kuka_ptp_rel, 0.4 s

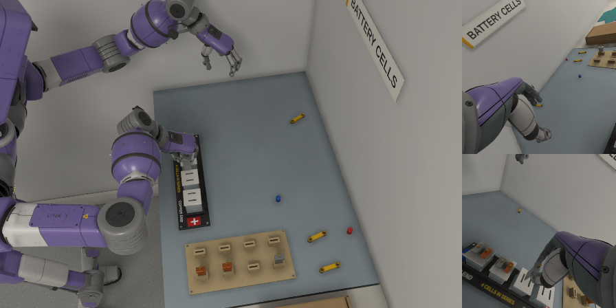R joints 117 16 -95 108 -131 86 -85, 505 55 161, 0 2 -100, 100 1 0, 11, tips 15 29 124, 15 65 125, 7 45 63, -10 43 56. L joints 96 36 -25 76 57 -93 -8, 645 271 291, 0 0 -100, -91 42 0, 59, tips 15 -10 124, 24 -84 125, 7 -84 125, -10 -40 66. Torso joints 394. Base. Camera 574 -674 1179, 5 58 -82, 99 -14 -4

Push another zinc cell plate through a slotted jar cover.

R: PTP_REL {A1 -0.73, A2 0.06, A3 -0.38, A4 -0.04, A5 -1.21, A6 -0.74, A7 0.62}
R: GRIP(0.0)
L: GRIP(58.7)
